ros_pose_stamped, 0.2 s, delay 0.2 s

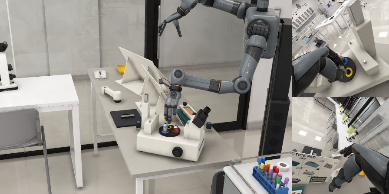R 562 68 493, 0 0 -100, 100 0 0, 96, tips 17 -13 122, 29 106 123, 6 107 125, -18 107 121. L 494 522 170, 1 -1 -100, -6 -100 1, 16, tips 17 -30 123, 25 -62 125, 6 -63 125, -14 -43 56. Base. Camera 279 2343 1059, 17 -90 -39, -98 -19 2
right_pose: {position: {x: 0.5625, y: 0.0677, z: 0.4932}, orientation: {x: 0.707, y: 0.707, z: 0.000, w: 0.000}}
right_gripper: {position: 0.0960}
right_thumb: {thumb_x: 0.0168, thumb_y: -0.0128, thumb_z: 0.1219}
right_index: {index_x: 0.0291, index_y: 0.1060, index_z: 0.1235}
right_middle: {middle_x: 0.0056, middle_y: 0.1070, middle_z: 0.1246}
right_ring: {ring_x: -0.0180, ring_y: 0.1068, ring_z: 0.1211}
left_pose: {position: {x: 0.4943, y: 0.5217, z: 0.1700}, orientation: {x: 1.000, y: -0.031, z: 0.003, w: 0.007}}
left_gripper: {position: 0.0159}
left_thumb: {thumb_x: 0.0166, thumb_y: -0.0303, thumb_z: 0.1231}
left_index: {index_x: 0.0249, index_y: -0.0624, index_z: 0.1245}
left_middle: {middle_x: 0.0056, middle_y: -0.0630, middle_z: 0.1247}
left_ring: {ring_x: -0.0136, ring_y: -0.0429, ring_z: 0.0564}
base: {forward: 0.0000, left: 0.0000, turn_left: 0.000}

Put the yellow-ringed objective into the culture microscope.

right_pose: {position: {x: 0.5628, y: 0.0680, z: 0.4930}, orientation: {x: 0.707, y: 0.707, z: 0.000, w: 0.000}}
right_thumb: {thumb_x: 0.0168, thumb_y: -0.0127, thumb_z: 0.1219}
left_pose: {position: {x: 0.4947, y: 0.5219, z: 0.1683}, orientation: {x: 0.999, y: -0.032, z: 0.004, w: 0.006}}
left_gripper: {position: 0.0011}
left_thumb: {thumb_x: 0.0179, thumb_y: -0.0421, thumb_z: 0.1201}
left_index: {index_x: 0.0239, index_y: -0.0558, index_z: 0.1226}
left_middle: {middle_x: 0.0056, middle_y: -0.0574, middle_z: 0.1226}
left_ring: {ring_x: -0.0134, ring_y: -0.0423, ring_z: 0.0569}
